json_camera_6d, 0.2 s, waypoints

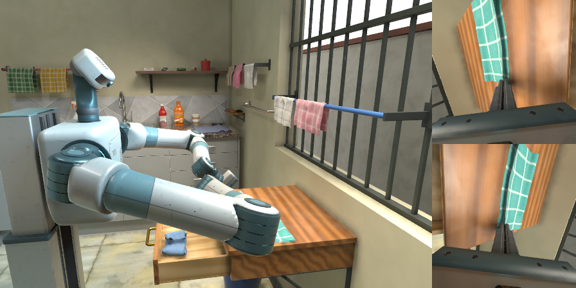R 155 315 968, 70 66 27, 70 -71 -5, 2. L 126 266 1181, 70 66 27, -70 71 5, 2. Base. Camera 1372, -1 -97 -23
{"right": {"position": [0.155, 0.315, 0.968], "rotation": [-0.157, -0.224, 0.962, 0.700, -0.713, -0.052], "gripper": 0.002}, "left": {"position": [0.126, 0.266, 1.181], "rotation": [0.159, 0.225, -0.961, -0.698, 0.714, 0.052], "gripper": 0.002}, "base": [0.000, 0.000, 0.000]}

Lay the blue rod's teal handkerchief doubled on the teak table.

{"right": {"position": [0.155, 0.314, 0.968], "rotation": [-0.157, -0.224, 0.962, 0.697, -0.715, -0.053], "gripper": 0.000}, "left": {"position": [0.125, 0.265, 1.181], "rotation": [0.158, 0.226, -0.961, -0.698, 0.714, 0.053], "gripper": 0.000}, "base": [0.000, 0.000, 0.000]}
